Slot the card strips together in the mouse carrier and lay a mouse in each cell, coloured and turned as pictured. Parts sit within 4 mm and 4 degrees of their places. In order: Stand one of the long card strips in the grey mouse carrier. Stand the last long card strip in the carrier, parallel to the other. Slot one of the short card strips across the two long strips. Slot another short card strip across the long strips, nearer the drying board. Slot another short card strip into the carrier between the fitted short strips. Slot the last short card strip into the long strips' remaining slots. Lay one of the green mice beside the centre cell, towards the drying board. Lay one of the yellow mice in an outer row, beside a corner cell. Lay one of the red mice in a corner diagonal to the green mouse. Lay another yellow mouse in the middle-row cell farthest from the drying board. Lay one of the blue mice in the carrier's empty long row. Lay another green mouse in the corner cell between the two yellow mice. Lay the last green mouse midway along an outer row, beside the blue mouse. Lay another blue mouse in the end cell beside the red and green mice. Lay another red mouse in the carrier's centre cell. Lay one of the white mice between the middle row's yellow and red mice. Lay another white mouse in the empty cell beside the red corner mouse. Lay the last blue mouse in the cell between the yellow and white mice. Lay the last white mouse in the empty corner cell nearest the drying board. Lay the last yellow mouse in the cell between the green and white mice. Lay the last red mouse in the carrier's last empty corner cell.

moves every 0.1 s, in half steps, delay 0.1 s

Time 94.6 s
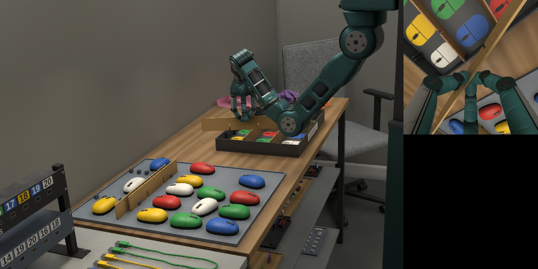C519 R532640705501600506490506401000t500490653i506503651m494503652e566631657

R565514559502534499500
R556514549500532500500
R541514537496528499500
R527516525495520497500
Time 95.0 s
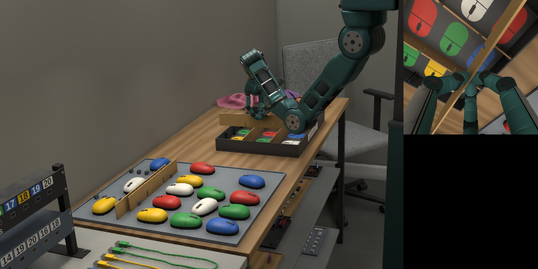C519 R545643717502600505465505406000t500490653i506503651m494503652e573631664

R513520513
R503518503499502498500
R499510498
hold
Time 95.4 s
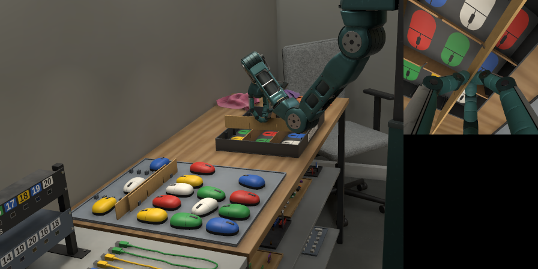C519 R548647720504600502459504409000t500490653i506503651m494503652e575631666

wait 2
R500502500
R500506500499500498500
R498508501
R498510501
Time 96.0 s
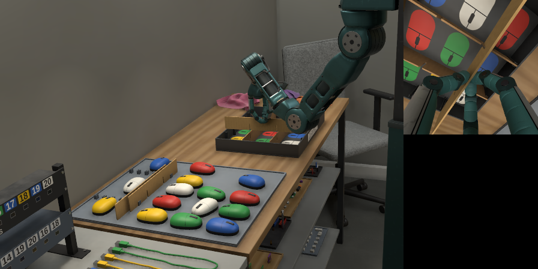C519 R548648719504600502459504409000t500490653i506503651m494503652e575632665

R500512500
R500512500
R498508501
R498506501
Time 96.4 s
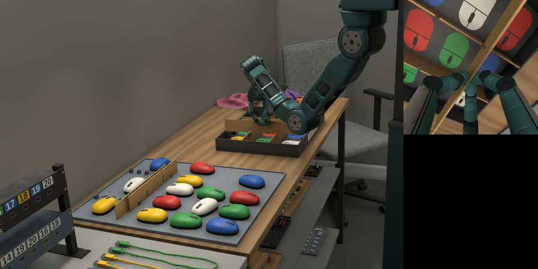C519 R548650720505600502459504409000t500490653i506503651m494503652e575632665

R498506501
R500506500
R502508499501500502500
R502510499
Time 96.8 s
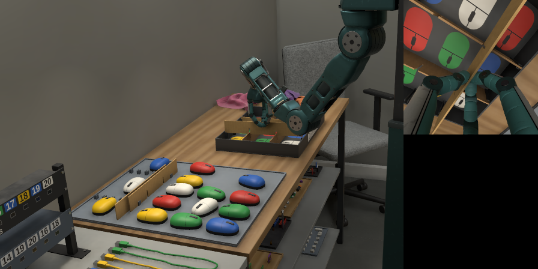C519 R547652720505600502459504409000t500490653i506503651m494503652e576633664

R502514499501500504500
R502516499
hold
R502502499
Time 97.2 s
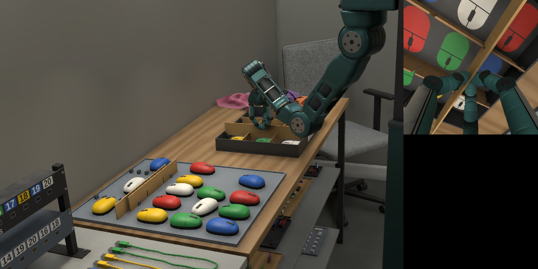C519 R548655720503600503459504409000t500490653i506503651m494503652e578634663

R500500500501500502500
hold
hold
R500510500
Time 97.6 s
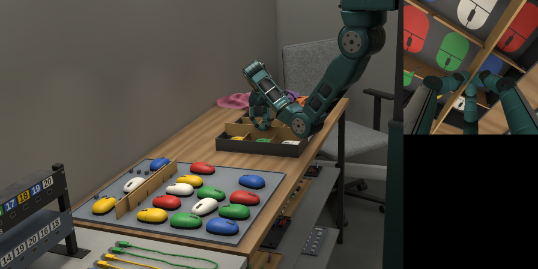C519 R548655720502600503459504409000t500490653i506503651m494503652e578635663

R500520500
R500524500
R500524500
R502520499
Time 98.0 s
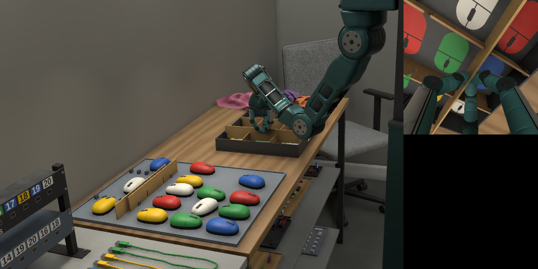C519 R548658720502600503459503409000t500490653i506503651m494503652e579636662

R502514499
R500508500
R500506500
hold
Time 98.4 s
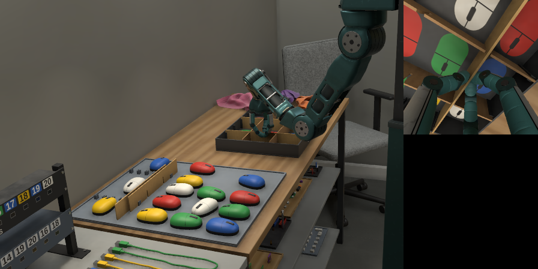C519 R548662720502600503459503409000t500490653i506503651m494503652e580637660

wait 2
Rt500512494i488493492m513493492
Rt500499500i499500500m501500500
Ri501500500m499500500
Rt500499500i501501500m499501500
R500502500t500499499i502501499m499501499
Rt500498499m498501499
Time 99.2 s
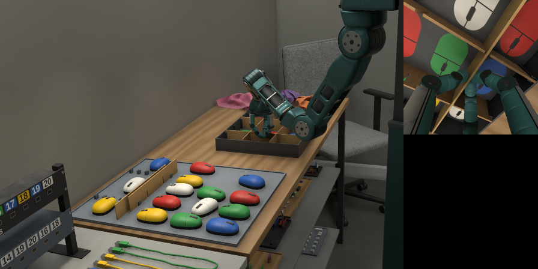C519 R548662719502600503459504409004t500487653i508504652m492504652e580637660

Rt500492499i509505500m490505500
Rt500490499i512507501m487507500
Rt500494500i509505502m490506501
Ri504502501m496502500
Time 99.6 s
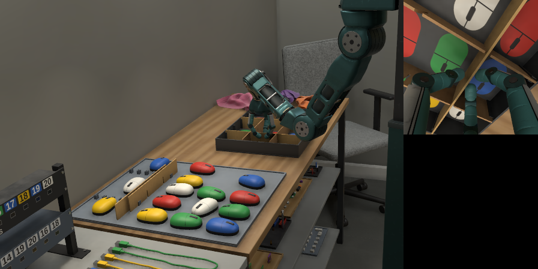C519 R548662719502600503459504409023t500479652i516509651m483510652e580637660

R500490500t500501501m500500501
R500470500t500501500
R492458494500498500500
R477460480500492500500
